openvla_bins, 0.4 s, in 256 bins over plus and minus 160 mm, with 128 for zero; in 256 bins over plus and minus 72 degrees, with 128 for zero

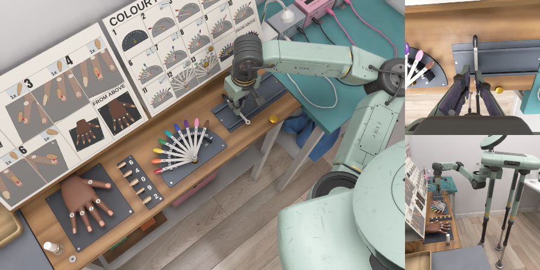R 104 -89 1111, -1 42 91, 83 -51 24, 10. Base. Camera 1048, 1 -41 -91

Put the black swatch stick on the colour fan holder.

132 132 149 128 127 124 22 128 128 128
